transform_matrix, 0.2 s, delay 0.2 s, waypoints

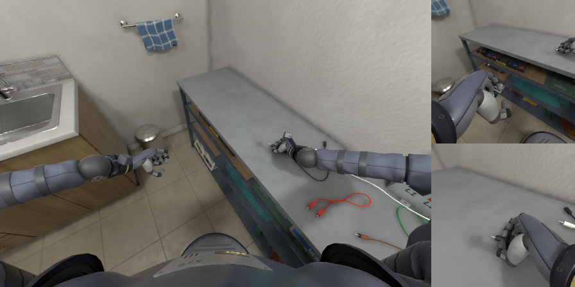R 553 -310 11, 37 44 -82, 77 -64 0, 2, tips 17 34 107, 19 57 109, 6 45 63, -10 42 56, -22 42 51. L 412 182 89, -10 -57 -82, -98 18 0, 13, tips 17 -27 107, 17 -67 107, 7 -44 74, -10 -40 66, -22 -39 60. Base. Head -2 52. Camera 126 -2 596, 62 -2 -79, -3 -100 0
right matrix: 0.518 0.771 0.370 0.553 0.631 -0.637 0.444 -0.310 0.578 0.004 -0.816 0.011; gripper: 0.002; thumb: 0.017 0.034 0.107; index: 0.019 0.057 0.109; middle: 0.006 0.045 0.063; ring: -0.010 0.042 0.056; little: -0.022 0.042 0.051
left matrix: -0.145 -0.984 -0.101 0.412 -0.806 0.177 -0.565 0.182 0.574 0.000 -0.819 0.089; gripper: 0.013; thumb: 0.017 -0.027 0.107; index: 0.017 -0.067 0.107; middle: 0.007 -0.044 0.074; ring: -0.010 -0.040 0.066; little: -0.022 -0.039 0.060
base: 0.000 0.000 0.000
head: -0.033 0.903

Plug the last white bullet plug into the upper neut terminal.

right matrix: 0.520 0.769 0.372 0.552 0.628 -0.640 0.443 -0.309 0.578 0.004 -0.816 0.002; gripper: 0.000; thumb: 0.019 0.049 0.098; index: 0.021 0.042 0.099; middle: 0.006 0.045 0.064; little: -0.021 0.041 0.051
left matrix: -0.143 -0.985 -0.099 0.412 -0.807 0.174 -0.564 0.182 0.573 0.000 -0.819 0.090; thumb: 0.017 -0.027 0.108; index: 0.018 -0.067 0.107; little: -0.021 -0.039 0.059
